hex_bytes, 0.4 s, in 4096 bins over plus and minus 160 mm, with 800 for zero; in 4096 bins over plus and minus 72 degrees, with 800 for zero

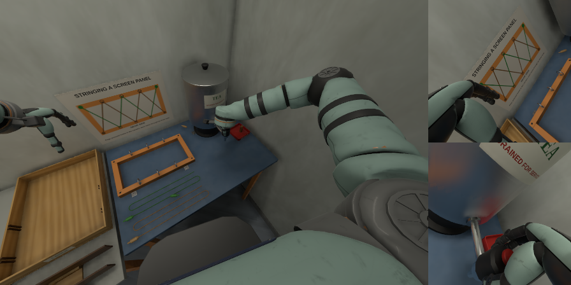R 65 515 480, -1 100 0, 33 0 95, 33, tips 9 16 104, 22 61 105, 4 63 105. L -412 310 263, 0 100 0, 30 0 -95, 81, tips 13 10 103, 18 -89 104, 3 -90 105. Head -17 49. Camera 666, 1 79 62, 100 -2 0

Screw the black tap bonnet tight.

80A8077FF80080080093678963C89C8308E883F80490785C800801800800800800000800800800800800800800800800800800
